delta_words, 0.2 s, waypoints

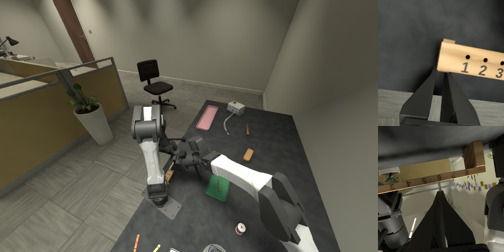R -80 588 381, -89 44 11, -13 -1 -99, 3. L -71 640 505, 33 93 -15, -40 -1 -92, 13. Camera 657, 0 63 78, 100 0 0

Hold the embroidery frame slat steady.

R down 5 tipaway 0 close 1 L close 10
